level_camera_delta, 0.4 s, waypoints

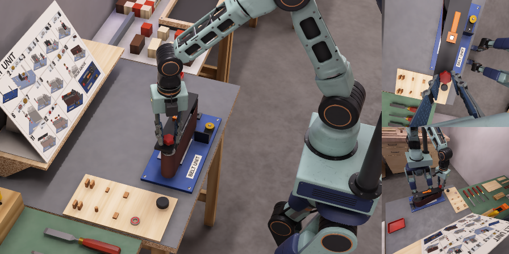R -23 1231 1189, 0 100 0, 98 0 20, 34. Base. Camera 1400, 2 71 71, 100 -3 0

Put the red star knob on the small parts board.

R501496500500389500488 B500500500
